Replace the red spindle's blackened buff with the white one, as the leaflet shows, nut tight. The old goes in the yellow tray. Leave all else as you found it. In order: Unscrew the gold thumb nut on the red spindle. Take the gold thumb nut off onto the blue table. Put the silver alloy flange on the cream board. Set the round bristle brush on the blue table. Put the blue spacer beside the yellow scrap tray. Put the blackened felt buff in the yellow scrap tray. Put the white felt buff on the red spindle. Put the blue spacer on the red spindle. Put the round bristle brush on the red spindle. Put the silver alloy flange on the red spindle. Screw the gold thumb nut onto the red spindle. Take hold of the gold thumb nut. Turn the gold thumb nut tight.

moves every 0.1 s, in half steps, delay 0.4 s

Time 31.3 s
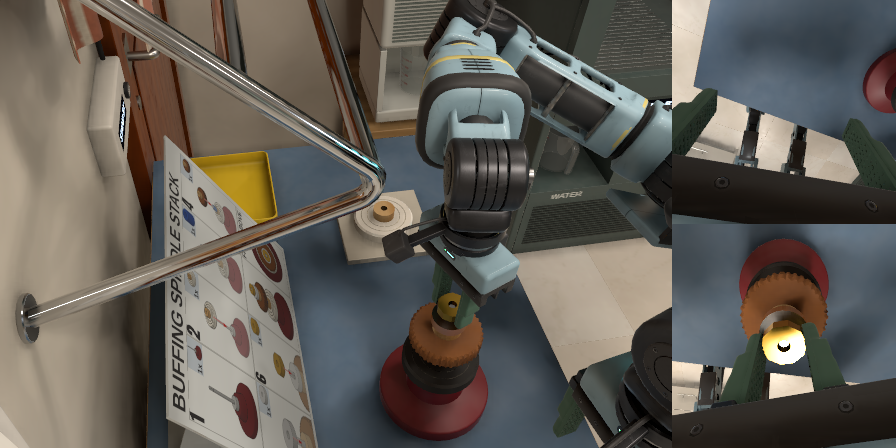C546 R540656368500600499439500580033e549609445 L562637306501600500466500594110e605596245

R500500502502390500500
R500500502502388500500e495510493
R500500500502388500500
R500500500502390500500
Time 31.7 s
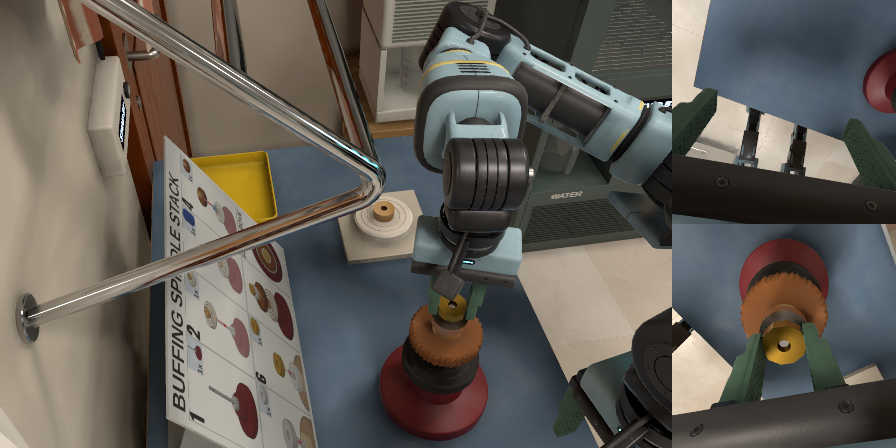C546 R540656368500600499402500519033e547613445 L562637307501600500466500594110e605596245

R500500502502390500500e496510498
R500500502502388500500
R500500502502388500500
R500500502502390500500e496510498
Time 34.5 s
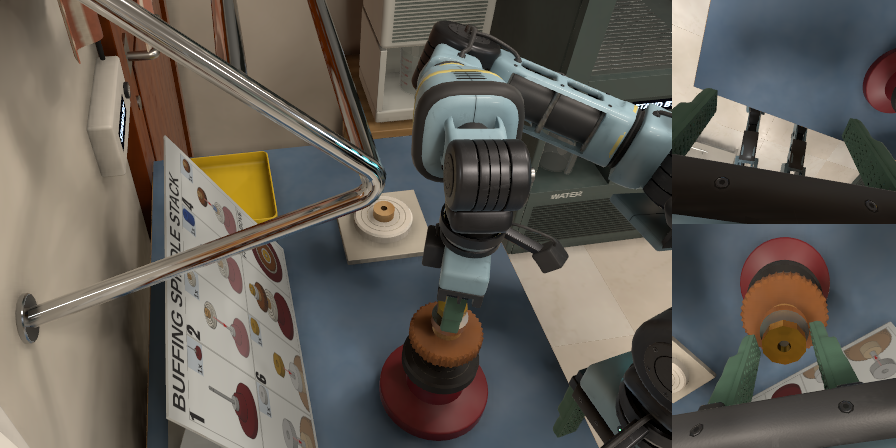C546 R540655368500600500469500405045e545617444 L562637307501600500466500594110e605596245

R500500500500602500500
R500498500500602500500
R500500500500602500500e506484503
R500500500500596502500
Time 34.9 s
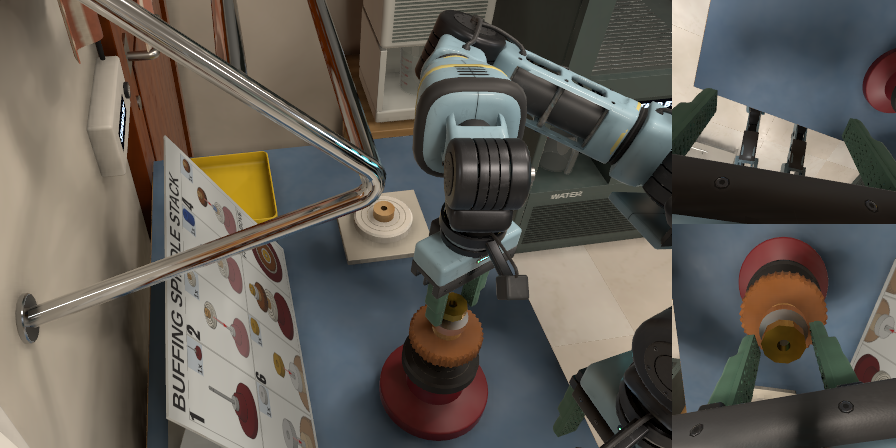C546 R540655368500600500411500454045e546615444 L562637307501600500466500594110e605596245

R500500500500560502500
hold
R500500500
R500500500500500500460
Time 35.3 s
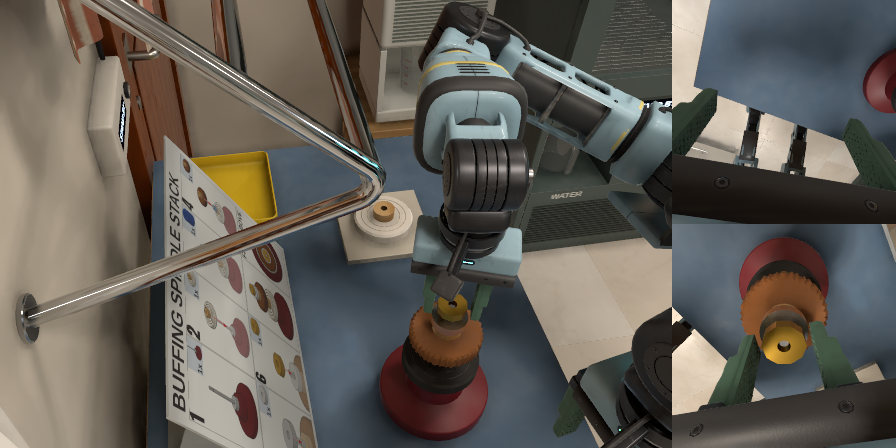C546 R540656368501600500404500529045e548612445 L562637307501600500466500594110e605596245

R500500500500500500460
R500500500500500500465
hold
hold
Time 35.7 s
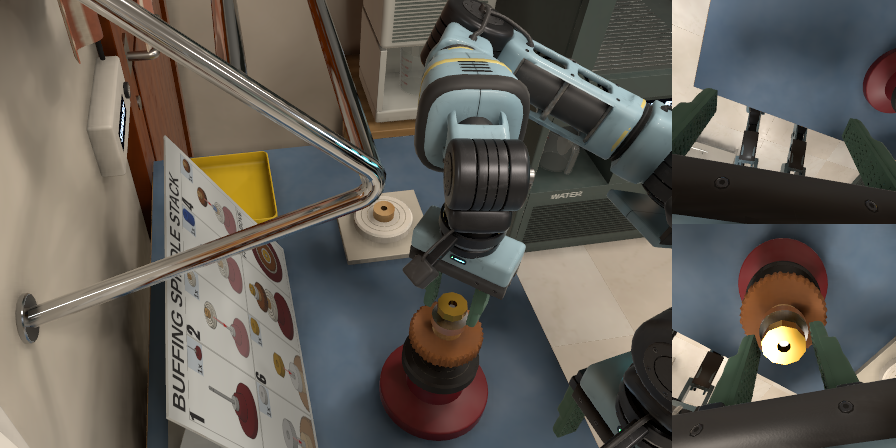C546 R540656368500600500415500553045e548611445 L562637307501600500466500594110e605596245

hold
R500500500500456500500
R500500500500412500500
R500500500500398498500e496510498
R500500500500398498500
R500500500500396500500
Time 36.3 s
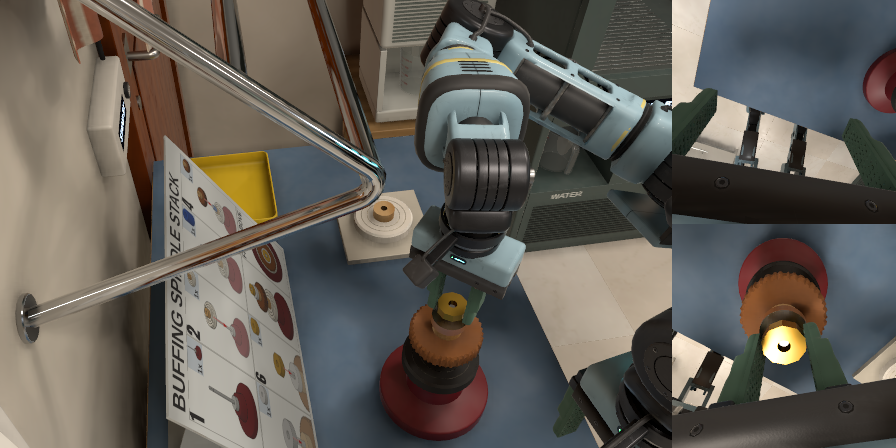C546 R540655368500600500415500553035e548611445 L562637306501600500466500594110e605596245

R500500500500396498500
R500500500500396498500e496510498
R500500500500396498500
R500500500500396498500
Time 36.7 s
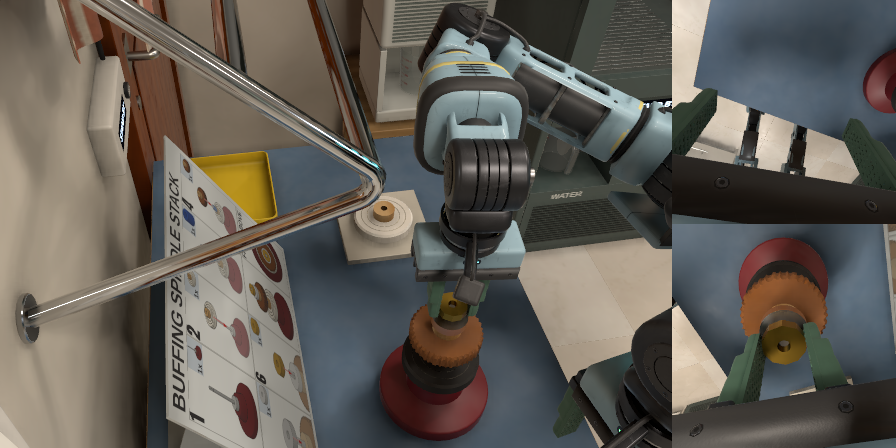C546 R540655368500600500401500486035e547613445 L562638306501600500466500594110e605596245

R500500500502396498500e495510493
R500500500502396500500
R500500500502396500500
R500500500502396498500e496510498
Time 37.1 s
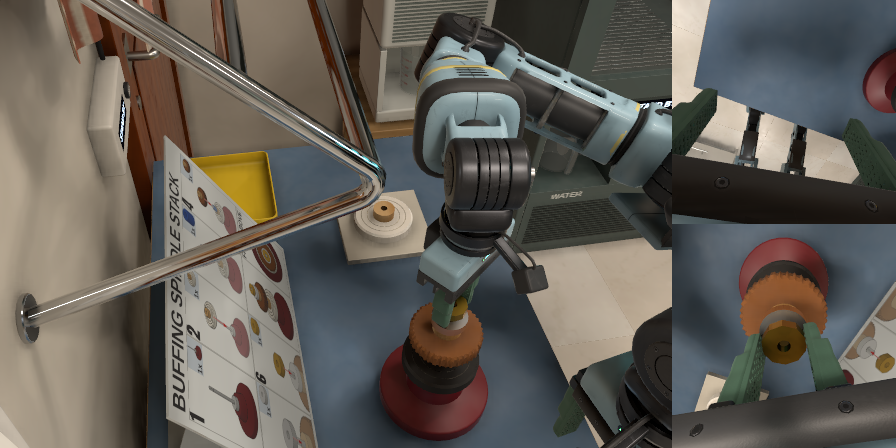C546 R540655368500600500440500420034e546616444 L562637307500600500466500594110e605596245

R500500500502396498500
R500500500502396500500
R500500500502396500500
R500500500500396498500e496510496
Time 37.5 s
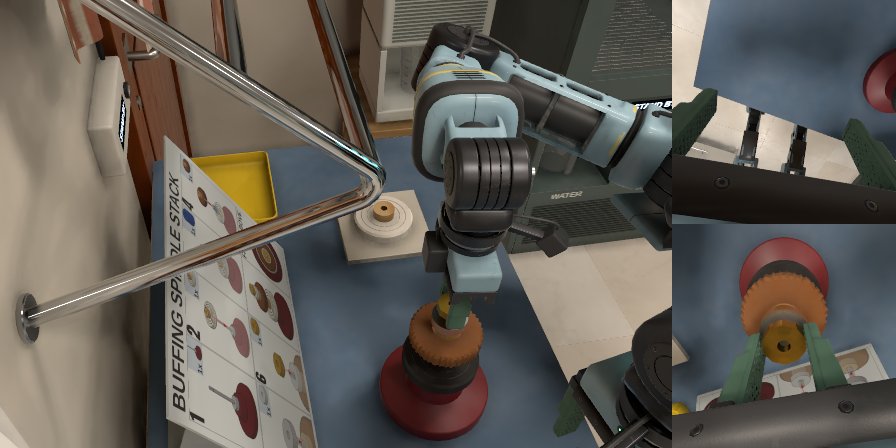C546 R540655368500600500513500401034e545620444 L562637307501600500466500594110e605596245

R500500500500404498500
R500500500500440500500
R500500500
R500500500500496500500
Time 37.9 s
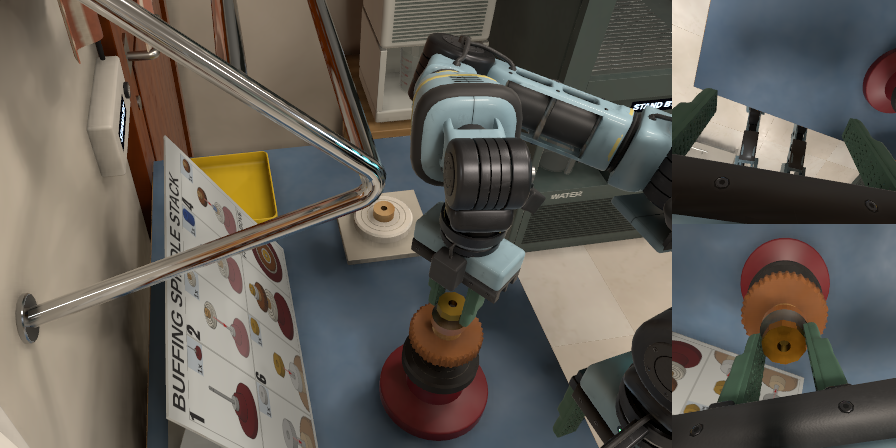C546 R540655368500600500579500439034e544622443 L562637306501600500466500594110e605596245

hold
hold
R500496500
R500494500
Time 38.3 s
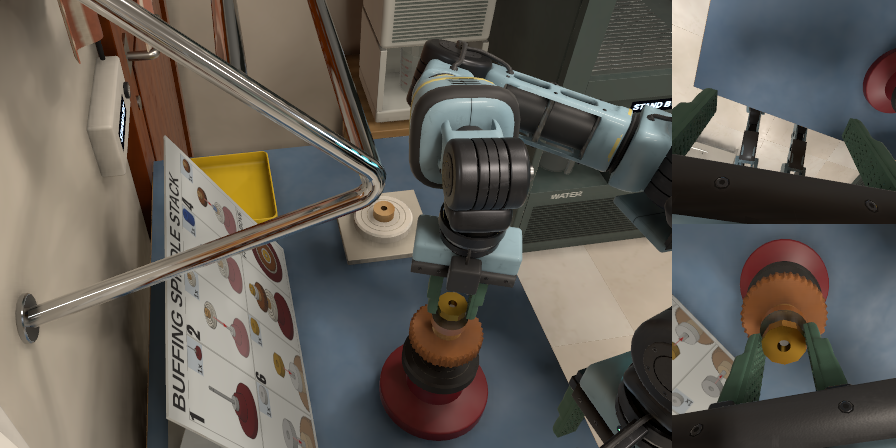C546 R540655368500600500598500481034e544624442 L562638307501600500466500594110e605596245

hold
hold
hold
R500484500
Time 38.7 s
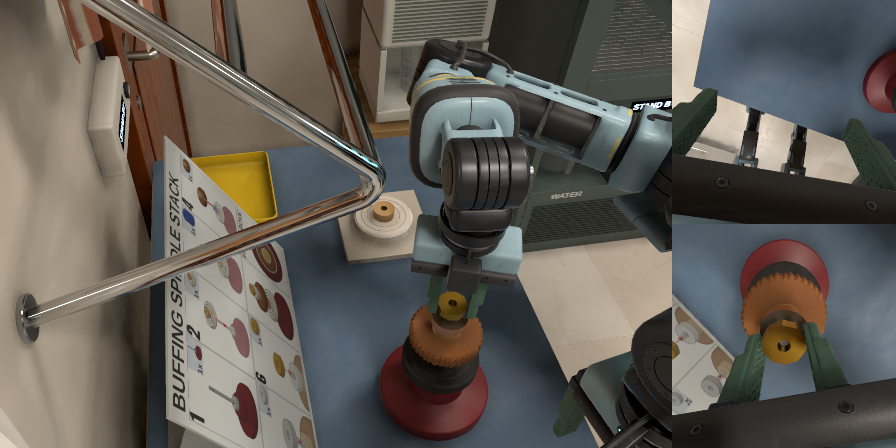C546 R540655368500600500598500481034e544624442 L562637307501600500466500594110e605596245

R500472500500508500500
R500478500500544500500e506470501
R500492500500584500500e511462507
R500498500500602502500e511466507
R500500500500604502500
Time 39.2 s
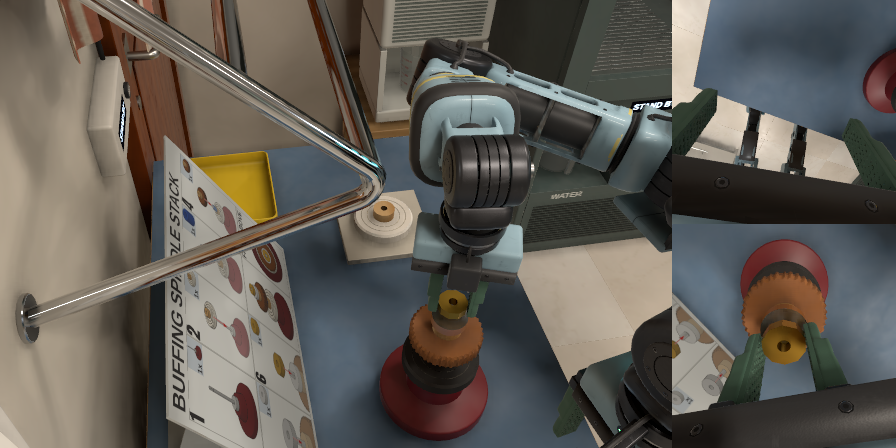C546 R540653368500600500598500481034e544623442 L562637307501600500466500594110e605596245

R500498500500604500500
R500500500498604500500e507482505
R500498500498606500500
R502498500500606500500
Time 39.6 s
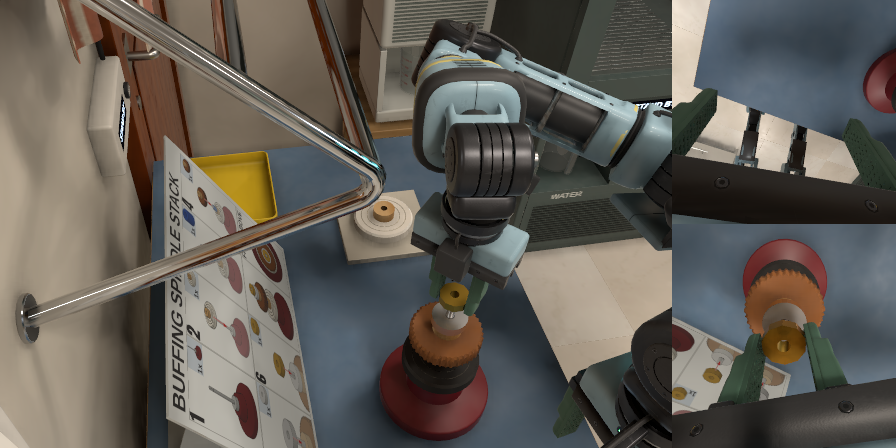C546 R540651368500600500582500443034e545616443 L562638306501600500466500594110e605596245

R500500500500606500500e506484501
R500500500500604502500
R500498500500604502500
R500500500500598500500e506486503
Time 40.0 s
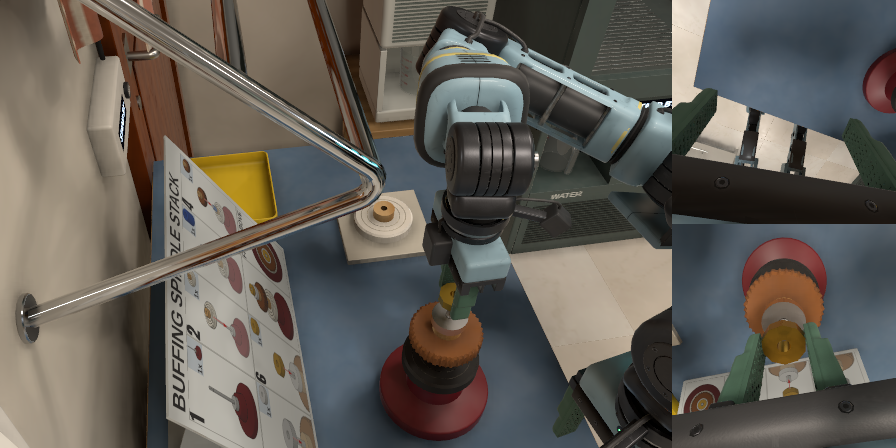C546 R540651368500600500507500400034e547613444 L562637307501600500466500594110e605596245

R500500500500562500500
R500500500500522500500
hold
hold
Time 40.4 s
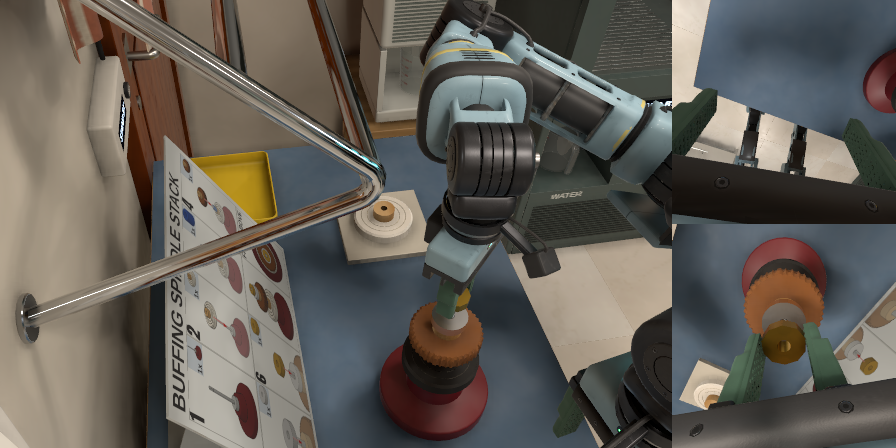C546 R540651368500600500434500425034e548610444 L562637306501600500466500594110e605596245

R500500530500514500500
R503502563500528500500
R503510577500534500500
R503522575500534500500
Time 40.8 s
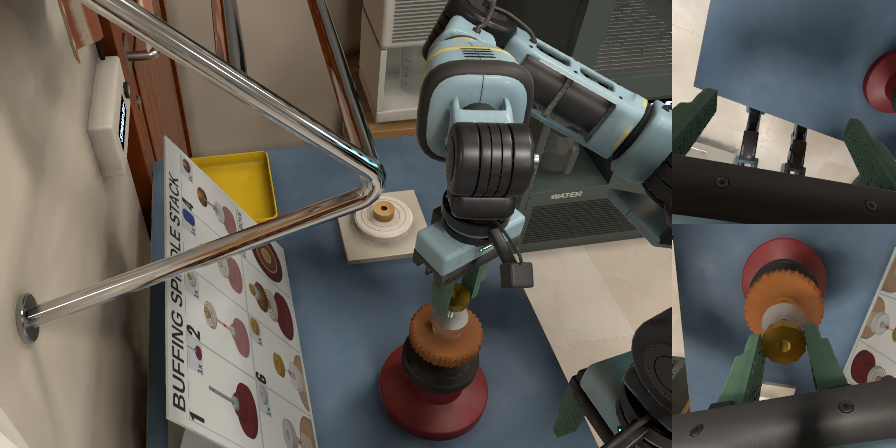C546 R540651368500600500416500446034e548609444 L562637307501600500466500594110e605596245

R502536567500536500500e539524563
R503548561500536500500
R502560555500536500500
R502570549500536500500
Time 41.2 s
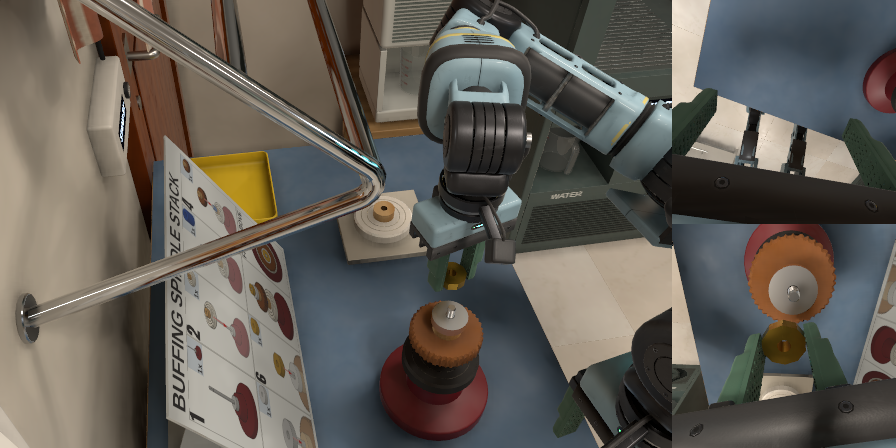C546 R540652379500600500408500461034e553612454 L562637307501600500466500594110e605596245

R503574547502536500500
R501574544500536500500
R501574542500538500500
R504576539500536500500
